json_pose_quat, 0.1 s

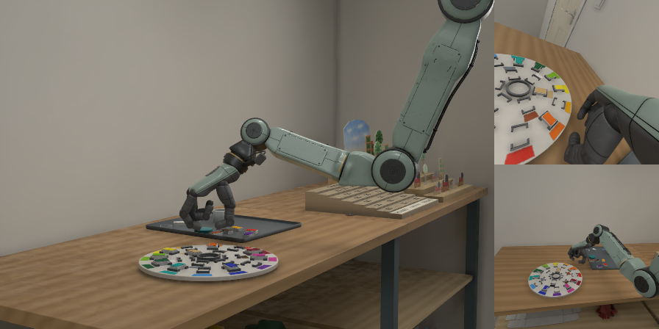R 600 261 44, -4 6 -100, 69 73 2, 17, tips 22 31 129, 23 82 131, 8 52 89, -13 48 79. Base. Camera -444 1566 364, 58 -81 -10, -82 -58 0
{"arm": {"position": [0.600, 0.261, 0.044], "rotation": [0.028, -0.369, -0.929, -0.019], "gripper": 0.017, "thumb": [0.022, 0.031, 0.129], "index": [0.023, 0.082, 0.131], "middle": [0.008, 0.052, 0.089], "ring": [-0.013, 0.048, 0.079]}, "base": [0.000, 0.000, 0.000]}

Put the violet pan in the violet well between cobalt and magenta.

{"arm": {"position": [0.599, 0.234, 0.043], "rotation": [0.028, -0.296, -0.955, -0.011], "thumb": [0.022, 0.030, 0.129], "index": [0.022, 0.082, 0.131], "middle": [0.008, 0.052, 0.090]}, "base": [0.000, 0.000, -0.001]}
